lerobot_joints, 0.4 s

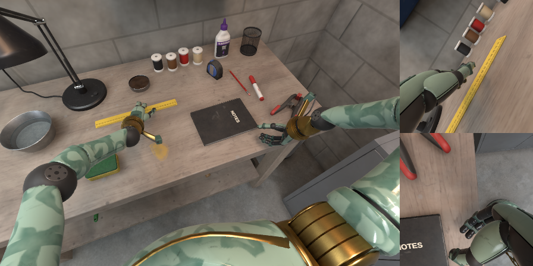R joints 158 58 -26 112 -30 -17 118, 365 -333 60, 71 52 -47, -38 -27 -88, 28, tips 13 19 105, 17 60 106, 3 60 105. L joints 85 2 49 56 27 33 -83, 584 29 13, 37 7 -93, -90 29 -34, 12, tips 58 -73 73, 25 -94 100, 5 -101 105. Torso joints 742. Camera 122 -29 588, 50 -18 -85, -35 -94 0
{"right_j1.pos": 158.5, "right_j2.pos": 57.9, "right_j3.pos": -25.7, "right_j4.pos": 111.7, "right_j5.pos": -29.6, "right_j6.pos": -17.1, "right_j7.pos": 117.6, "right_grip.pos": 35, "right_thumb_x.pos": 13.0, "right_thumb_y.pos": 19.1, "right_thumb_z.pos": 104.5, "right_index_x.pos": 17.4, "right_index_y.pos": 59.6, "right_index_z.pos": 105.6, "right_middle_x.pos": 3.5, "right_middle_y.pos": 59.8, "right_middle_z.pos": 105.2, "left_j1.pos": 85.1, "left_j2.pos": 2.2, "left_j3.pos": 49.1, "left_j4.pos": 55.6, "left_j5.pos": 27.0, "left_j6.pos": 32.8, "left_j7.pos": -83.4, "left_grip.pos": 15, "left_thumb_x.pos": 57.6, "left_thumb_y.pos": -73.4, "left_thumb_z.pos": 72.9, "left_index_x.pos": 25.0, "left_index_y.pos": -94.3, "left_index_z.pos": 99.9, "left_middle_x.pos": 4.9, "left_middle_y.pos": -101.3, "left_middle_z.pos": 105.4, "t1.pos": 742.0}

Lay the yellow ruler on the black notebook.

{"right_j1.pos": 158.5, "right_j2.pos": 57.8, "right_j3.pos": -25.7, "right_j4.pos": 111.9, "right_j5.pos": -29.6, "right_j6.pos": -17.0, "right_j7.pos": 117.7, "right_grip.pos": 35, "right_thumb_x.pos": 13.7, "right_thumb_y.pos": 19.8, "right_thumb_z.pos": 103.7, "right_index_x.pos": 17.4, "right_index_y.pos": 59.5, "right_index_z.pos": 105.6, "right_middle_x.pos": 3.5, "right_middle_y.pos": 59.9, "right_middle_z.pos": 105.1, "left_j1.pos": 84.3, "left_j2.pos": -0.7, "left_j3.pos": 48.8, "left_j4.pos": 52.4, "left_j5.pos": 28.2, "left_j6.pos": 32.4, "left_j7.pos": -84.1, "left_grip.pos": 15, "left_thumb_x.pos": 58.2, "left_thumb_y.pos": -74.0, "left_thumb_z.pos": 72.4, "left_index_x.pos": 25.0, "left_index_y.pos": -94.3, "left_index_z.pos": 100.0, "left_middle_x.pos": 4.9, "left_middle_y.pos": -100.4, "left_middle_z.pos": 105.7, "t1.pos": 742.0}
